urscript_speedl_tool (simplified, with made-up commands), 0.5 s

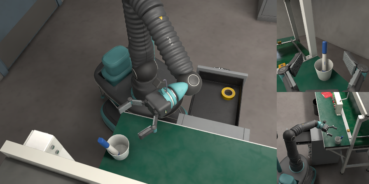R -87 641 344, -82 1 -58, -58 1 82, 96. Camera 1014, -7 81 58, 100 9 0

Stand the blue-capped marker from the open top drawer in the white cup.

speedl(in_tool([0.003, -0.001, -0.001, 0.00, 0.00, 0.00]), a=5)
rq_move(1)
